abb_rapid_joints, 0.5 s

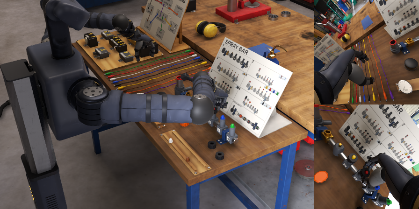R joints 86 32 -101 92 57 -51 52, 616 -81 954, 0 0 -100, 93 36 0, 26, tips 14 26 125, 24 67 125, 6 66 125, -10 41 57, -21 41 52. L joints 93 76 -91 124 59 -73 63, 496 327 1062, 0 0 -100, -98 -18 0, 60, tips 15 -9 124, 24 -84 125, 6 -85 126, -10 -40 66, -21 -39 60. Torso joints 742. Base. Camera -232 -1348 1985, 35 76 -55, 89 -45 -5
T_ROB_R: MoveAbsJ [86.4,32.2,-101.3,91.9,57.3,-50.6,52.5], vmax, fine, tool0;
T_ROB_R: g_MoveTo 25.9;
T_ROB_R: Set_thumb [14.1,25.7,124.6];
T_ROB_R: Set_index [23.7,67.0,125.4];
T_ROB_R: Set_middle [5.8,66.2,124.9];
T_ROB_R: Set_ring [-9.7,40.8,57.4];
T_ROB_R: Set_little [-21.5,40.6,52.3];
T_ROB_L: MoveAbsJ [93.2,76.1,-90.8,124.2,59.3,-72.9,63.3], vmax, fine, tool0;
T_ROB_L: g_MoveTo 60.4;
T_ROB_L: Set_thumb [14.7,-9.0,124.4];
T_ROB_L: Set_index [23.9,-84.0,125.4];
T_ROB_L: Set_middle [5.9,-84.6,125.5];
T_ROB_L: Set_ring [-10.3,-40.2,66.2];
T_ROB_L: Set_little [-21.2,-39.5,59.8];
Set_torso [742.4];
Set_base [0.0,0.0,0.0];

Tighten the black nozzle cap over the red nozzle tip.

T_ROB_R: MoveAbsJ [83.7,16.2,-97.4,82.4,49.8,-91.6,108.6], vmax, fine, tool0;
T_ROB_R: g_MoveTo 11.3;
T_ROB_R: Set_thumb [17.8,44.8,119.6];
T_ROB_R: Set_index [22.9,58.3,122.6];
T_ROB_R: Set_middle [5.5,57.9,121.7];
T_ROB_R: Set_ring [-10.6,42.4,55.9];
T_ROB_R: Set_little [-21.1,40.7,52.2];
T_ROB_L: MoveAbsJ [93.4,76.0,-90.7,124.0,59.6,-73.1,63.1], vmax, fine, tool0;
T_ROB_L: g_MoveTo 60.1;
T_ROB_L: Set_index [23.9,-84.2,125.4];
T_ROB_L: Set_middle [5.9,-84.7,125.5];
T_ROB_L: Set_ring [-10.3,-40.2,66.1];
T_ROB_L: Set_little [-21.7,-39.3,59.2];
Set_torso [740.2];
Set_base [-0.1,0.0,0.0];
